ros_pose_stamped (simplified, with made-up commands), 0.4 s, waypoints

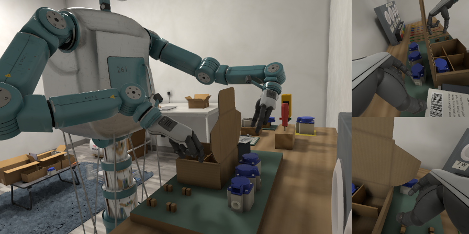R 418 -135 916, 12 43 -90, 97 -24 2, 30, tips 15 15 124, 15 78 126, 6 44 75. L 531 151 937, -38 -15 -91, -38 93 0, 44, tips 15 -6 124, 16 -87 126, 6 -43 74. Base. Camera 701 -682 1139, -50 85 -18, 87 49 -8
right_pose: {position: {x: 0.4180, y: -0.1352, z: 0.9157}, orientation: {x: -0.765, y: -0.602, z: -0.185, w: 0.133}}
right_gripper: {position: 0.0304}
right_thumb: {thumb_x: 0.0152, thumb_y: 0.0152, thumb_z: 0.1245}
right_index: {index_x: 0.0155, index_y: 0.0777, index_z: 0.1255}
right_middle: {middle_x: 0.0060, middle_y: 0.0435, middle_z: 0.0745}
left_pose: {position: {x: 0.5307, y: 0.1508, z: 0.9374}, orientation: {x: 0.189, y: -0.960, z: 0.040, w: 0.205}}
left_gripper: {position: 0.0441}
left_thumb: {thumb_x: 0.0153, thumb_y: -0.0059, thumb_z: 0.1243}
left_index: {index_x: 0.0155, index_y: -0.0868, index_z: 0.1256}
left_middle: {middle_x: 0.0060, middle_y: -0.0433, middle_z: 0.0743}
base: {forward: 0.0000, left: 0.0000, turn_left: 0.000}

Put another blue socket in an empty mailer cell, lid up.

right_pose: {position: {x: 0.4632, y: -0.1746, z: 0.9168}, orientation: {x: -0.617, y: -0.754, z: -0.146, w: 0.174}}
right_gripper: {position: 0.0302}
right_thumb: {thumb_x: 0.0150, thumb_y: 0.0151, thumb_z: 0.1244}
right_index: {index_x: 0.0155, index_y: 0.0778, index_z: 0.1256}
right_middle: {middle_x: 0.0060, middle_y: 0.0436, middle_z: 0.0746}
left_pose: {position: {x: 0.5309, y: 0.1511, z: 0.9371}, orientation: {x: 0.189, y: -0.959, z: 0.040, w: 0.205}}
left_gripper: {position: 0.0442}
left_index: {index_x: 0.0155, index_y: -0.0870, index_z: 0.1256}
left_middle: {middle_x: 0.0060, middle_y: -0.0433, middle_z: 0.0742}
